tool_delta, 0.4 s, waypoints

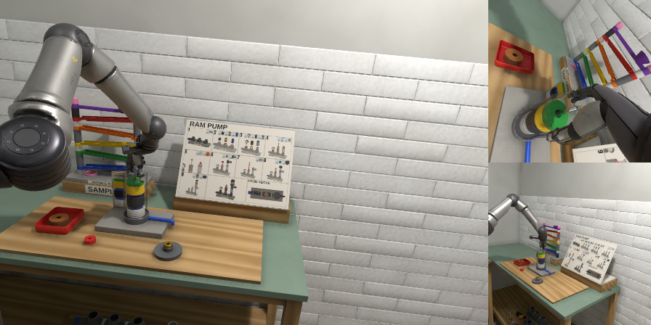R -311 414 944, -1 100 1, -67 -1 74, 69, tips 13 1 105, 20 83 106, 6 82 105, -9 36 46. Base. Camera 611, 3 34 94, 100 -9 0

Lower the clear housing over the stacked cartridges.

R498500513500500500485t501514501i500494501m500493500r500500500 B500500500
